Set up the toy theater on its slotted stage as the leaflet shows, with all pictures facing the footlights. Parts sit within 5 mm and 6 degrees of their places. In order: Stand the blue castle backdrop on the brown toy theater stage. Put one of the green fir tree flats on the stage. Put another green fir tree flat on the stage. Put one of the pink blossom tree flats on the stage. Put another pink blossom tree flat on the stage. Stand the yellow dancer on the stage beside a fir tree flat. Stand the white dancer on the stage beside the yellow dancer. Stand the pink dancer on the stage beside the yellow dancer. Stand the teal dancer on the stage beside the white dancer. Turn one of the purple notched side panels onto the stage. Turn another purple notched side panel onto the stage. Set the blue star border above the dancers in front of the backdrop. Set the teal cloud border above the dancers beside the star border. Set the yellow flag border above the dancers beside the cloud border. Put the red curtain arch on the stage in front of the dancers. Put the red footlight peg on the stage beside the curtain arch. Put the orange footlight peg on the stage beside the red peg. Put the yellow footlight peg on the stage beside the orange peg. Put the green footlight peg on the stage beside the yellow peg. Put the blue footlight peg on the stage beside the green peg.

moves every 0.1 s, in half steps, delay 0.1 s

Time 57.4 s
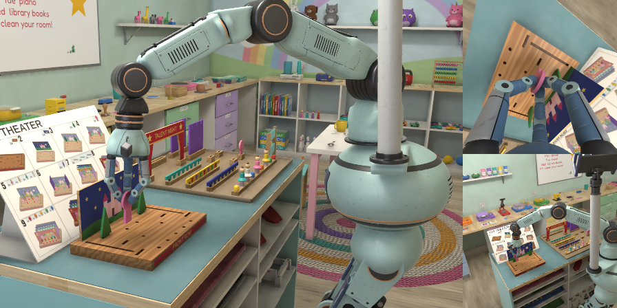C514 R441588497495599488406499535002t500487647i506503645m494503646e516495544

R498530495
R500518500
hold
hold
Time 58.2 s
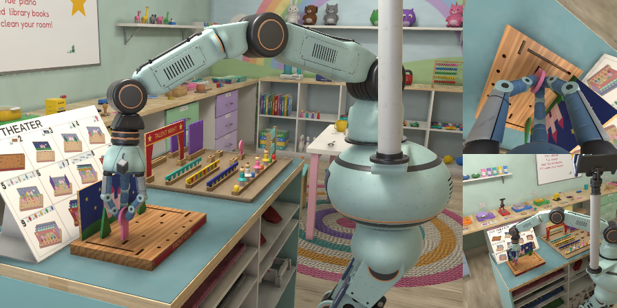C514 R440595495497599485406502534002t500487647i506503645m494503646e514502542

R499506502499498497500
R502506501
R500508500
R500508500
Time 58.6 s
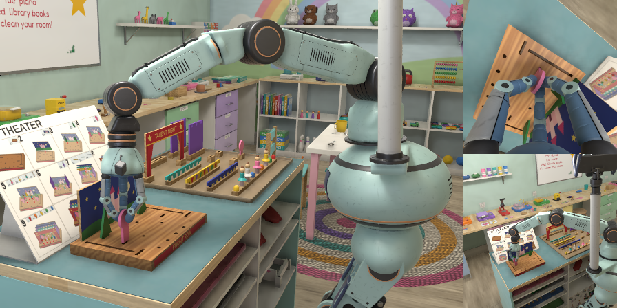C514 R440597496500599484406505533002t500487647i506503645m494503646e513506543

R500508500
R500510500
R500510500
R500512500t499514493
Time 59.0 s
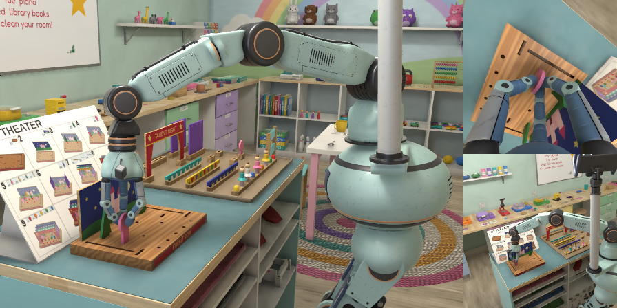C514 R440599496500599484406505533002t500487647i506503645m494503646e512507543

R500512500
R500512500
R500508500
R500504500
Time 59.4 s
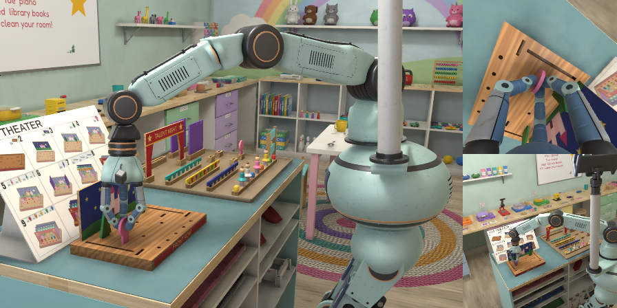C514 R440601496500599484406505533002t500487647i506503645m494503646e512508543

hold
hold
Rt500508497i497495498m503495498
Rt500501500i499500500m501500500
Rt500498500i502501500m498501500
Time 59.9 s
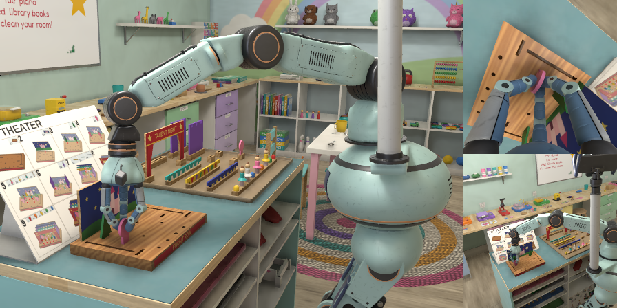C514 R440602496500599484406505533003t500486647i506504646m493504646e512509543

Rt500496499i504502499m496502499
Rt500490499i511505500m489506500
Rt500489499i513507500m486507500
Rt500495500i510506501m490506501
